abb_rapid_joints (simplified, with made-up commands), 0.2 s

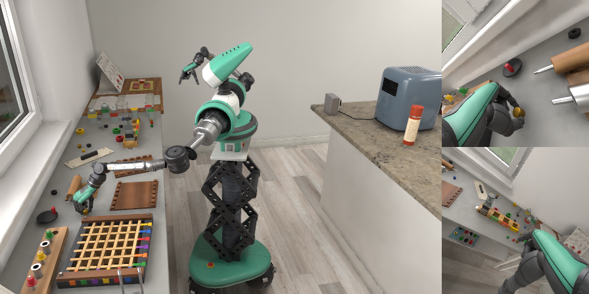R joints 108 106 -65 123 -77 89 -169, 319 -398 332, 1 1 -100, 99 17 1, 72, tips 15 -12 123, 15 105 124, 7 44 75, -10 40 66, -21 39 60. L joints 52 68 -54 68 51 -56 48, 542 593 18, 0 1 -100, -75 -66 0, 10, tips 15 -27 124, 16 -61 126, 7 -43 71, -10 -40 63, -21 -39 57. Torso joints 341. Base. Camera -289 1728 962, 17 -88 -44, -98 -18 -1
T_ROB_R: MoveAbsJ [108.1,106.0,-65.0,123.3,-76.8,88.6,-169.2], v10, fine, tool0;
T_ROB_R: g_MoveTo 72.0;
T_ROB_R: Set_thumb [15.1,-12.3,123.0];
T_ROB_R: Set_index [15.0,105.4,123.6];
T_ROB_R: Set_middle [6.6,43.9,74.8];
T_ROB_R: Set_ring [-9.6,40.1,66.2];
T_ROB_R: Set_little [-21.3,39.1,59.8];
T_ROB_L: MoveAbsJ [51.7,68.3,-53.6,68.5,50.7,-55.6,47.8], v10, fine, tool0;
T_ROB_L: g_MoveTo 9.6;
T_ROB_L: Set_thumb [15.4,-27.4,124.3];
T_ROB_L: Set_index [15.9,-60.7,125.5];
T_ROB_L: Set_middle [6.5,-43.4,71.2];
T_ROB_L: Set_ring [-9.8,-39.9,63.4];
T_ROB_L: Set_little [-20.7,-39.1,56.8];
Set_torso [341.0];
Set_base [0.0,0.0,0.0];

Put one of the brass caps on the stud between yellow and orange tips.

T_ROB_R: g_MoveTo 71.5;
T_ROB_R: Set_thumb [14.9,-12.0,123.1];
T_ROB_R: Set_index [14.8,105.7,124.2];
T_ROB_R: Set_middle [6.6,43.9,74.7];
T_ROB_R: Set_ring [-9.6,40.1,66.0];
T_ROB_R: Set_little [-21.1,38.6,60.3];
T_ROB_L: g_MoveTo 0.0;
T_ROB_L: Set_thumb [15.4,-37.4,122.3];
T_ROB_L: Set_index [16.8,-50.7,122.6];
T_ROB_L: Set_middle [6.5,-43.4,68.1];
T_ROB_L: Set_ring [-9.8,-39.9,60.4];
T_ROB_L: Set_little [-20.0,-39.3,54.7];
Set_base [0.1,0.0,0.0];
